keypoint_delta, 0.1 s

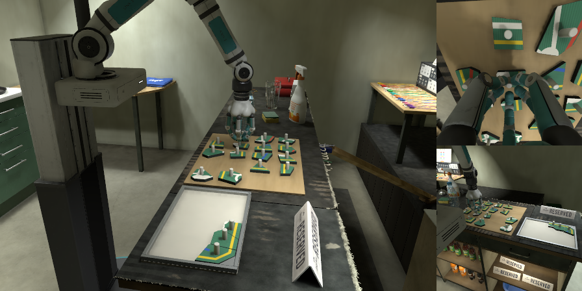R 87 451 1201, 0 100 0, 39 0 -92, 20, tips 0 -17 147, 17 -6 146, 11 15 146, -11 15 147, -17 -5 147. Base. Camera 505, 0 38 93, 100 0 0

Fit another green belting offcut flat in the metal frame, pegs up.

R500514500504499492497499507t500505500i496501500m497496500r503496500l505501500
